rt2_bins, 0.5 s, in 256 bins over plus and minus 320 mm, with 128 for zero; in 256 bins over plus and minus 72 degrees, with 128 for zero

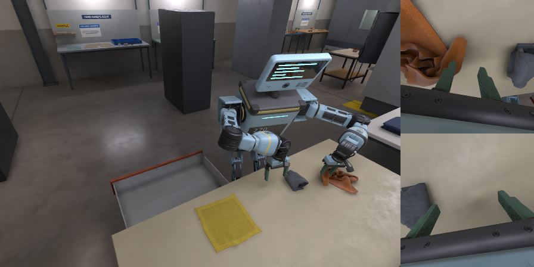R 383 -71 925, 14 0 -99, 6 -100 1, 110. L 409 248 920, -19 -2 -98, -19 -98 6, 42. Base. Camera 1110 -700 1756, -81 21 -54, 23 97 2

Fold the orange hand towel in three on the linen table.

0 123 172 127 128 122 133 0 129 131 128 132 129 126 151 128 128 128
